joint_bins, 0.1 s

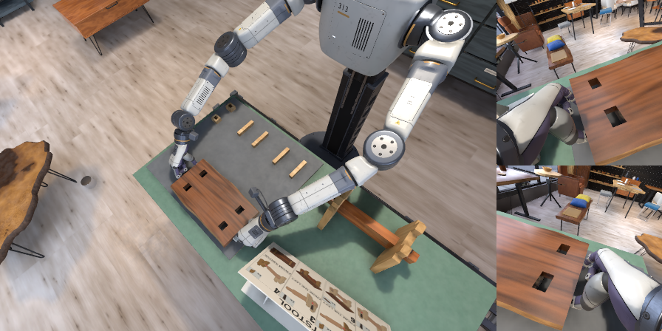R joints 60 25 -70 36 92 -33 5, 753 -222 25, 0 43 -90, 100 -3 -1, 38, tips 11 10 124, 13 84 125, 6 44 74, -10 40 66, -22 39 59. L joints 67 15 -92 37 88 -26 28, 758 100 25, 0 -39 -92, -100 0 0, 38, tips 11 -10 124, 13 -84 126, 6 -44 75, -10 -40 66, -22 -39 60. Torso joints 802. Base. Camera 838 333 946, -26 -39 -88, -71 70 -10

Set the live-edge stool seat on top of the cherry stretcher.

129 130 126 133 125 128 133 98 129 128 128 128 128 128 128 128 128 128 128 128 128 128 128 130 130 127 132 126 128 132 73 128 124 128 128 133 127 128 128 127 128 128 127 129 128 126 128 128 128 128
